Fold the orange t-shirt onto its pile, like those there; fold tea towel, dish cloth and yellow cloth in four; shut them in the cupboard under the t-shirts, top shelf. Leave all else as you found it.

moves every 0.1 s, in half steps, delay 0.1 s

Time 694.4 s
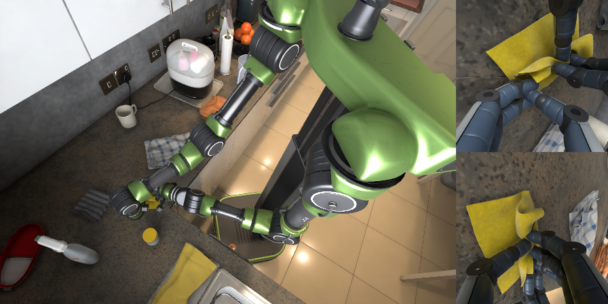C557 R430739340497574567497433574000t500491644i512502646m488501646e496670370 L443744347444579526428439533000t500497641i512500643m488500644e567695301

L502508502
hold
hold
hold
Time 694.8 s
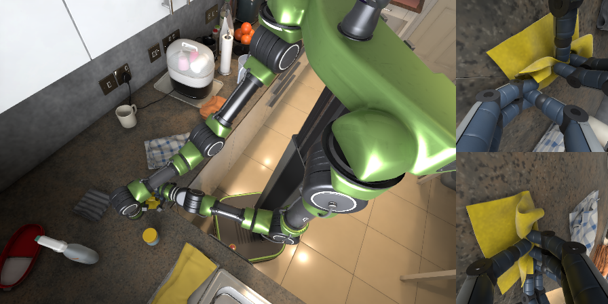C557 R430739340497574567497433574000t500491644i512502646m488501646e496670370 L442744347444579525428439533000t500497641i512500643m488500644e567695301

hold
R502498502496500500500t500523487i500483490m500484490
R500496502490500499500t500508495i500498496m500499497
R500494502482500500500t500491500i500515500m500515500
R500492502478500500500t500484502i500521501m500520501
R500492502474500499500t500481503i500522502m500523502
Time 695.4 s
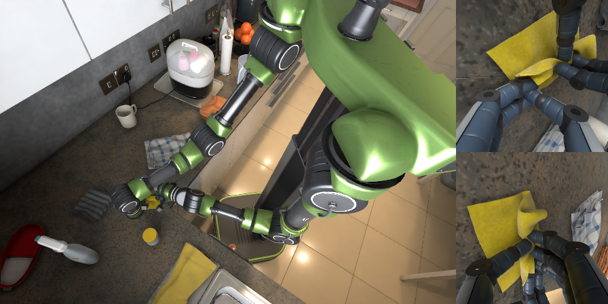C557 R430739340497578563497437578000t500491643i512506645m488505645e497672372 L442744347444579526428439533000t500497641i512500643m488500644e567695301

R500492502472500499500t500490502i500512501m500513501
R498492504472500499500t500497500i500504500m500505500
R498492504472500499500
R498492504472500499500
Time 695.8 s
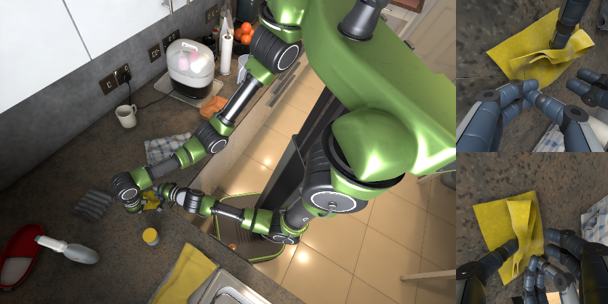C557 R429738340498587549497451587033t500474646i512525647m488525646e500677378 L442744347444579525428439533000t500497641i512500643m488500644e567695301

R498492504472500499500
R497494506472500499500
R497494506472500499500
R497496506472500499500
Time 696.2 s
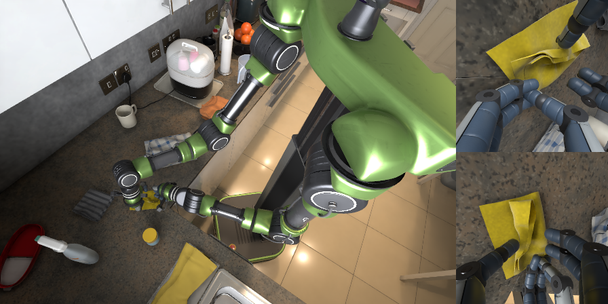C557 R429737340498594533496467594033t500475645i512524647m488524646e502680384 L442744347444579525428439533000t500497641i512500643m488500644e567695301

R497494506474500499500
R497496506478500498500
R498496504484500498500
hold
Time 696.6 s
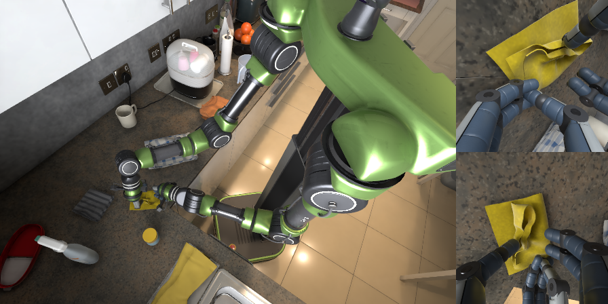C557 R428736340499598518496482598033t500475645i512524647m488524646e504682389 L442744347444579525428439533000t500497641i512500643m488500644e567695301

R500498500496500500500
hold
hold
R500500502496500500500
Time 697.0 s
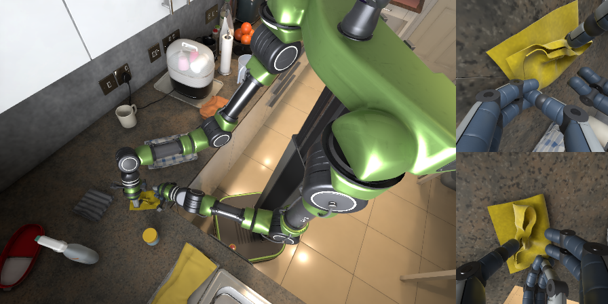C557 R428736340500599514496486599033t500475645i512524647m488524646e504683390 L442744347444579525428439533000t500497641i512500643m488500644e567695301

R498502502492498499500
R494502501486494498500
R490502499480492500500
R488502499478490500500
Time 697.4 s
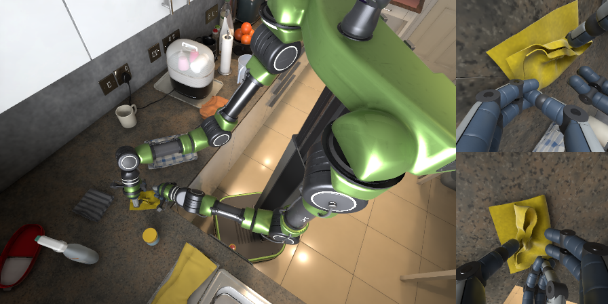C557 R427736340500600510494490599033t500475645i512524647m488524646e504683391 L442744347444579525428439533000t500497641i512500643m488500644e567695301

R488504499476490497500
R490504497478492498500
R491504493480494498500
R493504487486496500500
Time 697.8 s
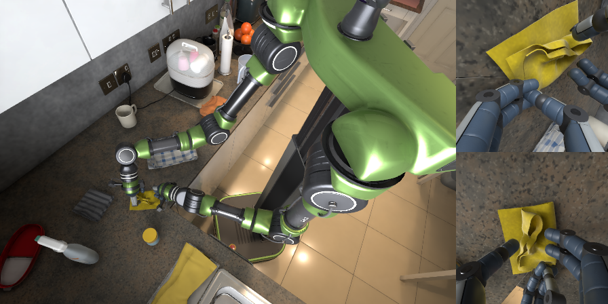C557 R425737340501600496489504599033t500475645i512524647m488524646e502683393 L442744347444579525428439533000t500497641i512500643m488500644e567695301

R498504482492496499500
R500502478492498499500
R500500478490498499500
R500498478484500498500
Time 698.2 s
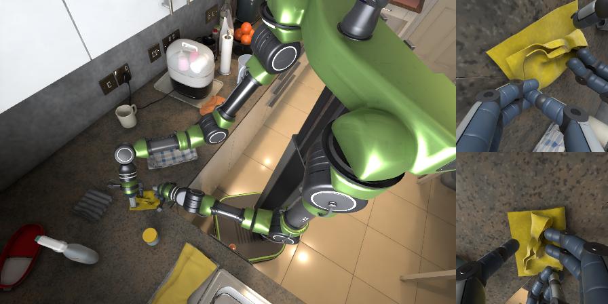C557 R424738337502599489486511598033t500475645i512524647m488524646e501682393 L442744347444579525428439533000t500497641i512500643m488500644e567695301

R500496480480500498500
R502496480476500497500
R502494480476500497500
R504498478476500497500
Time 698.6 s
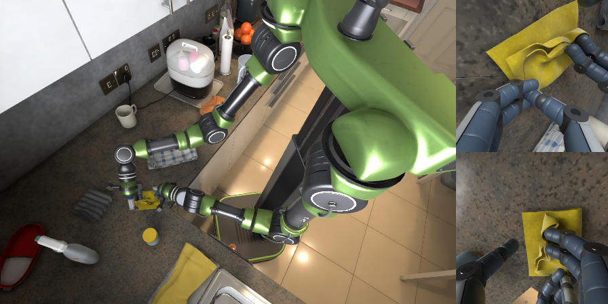C557 R424737332503598478486522597033t500475645i512524647m488524646e500682393 L442744347444579525428439533000t500497641i512500643m488500644e567695301

R504500478476500495500
R504506478478500496500
R502506480482500498500
R504510484488500499500
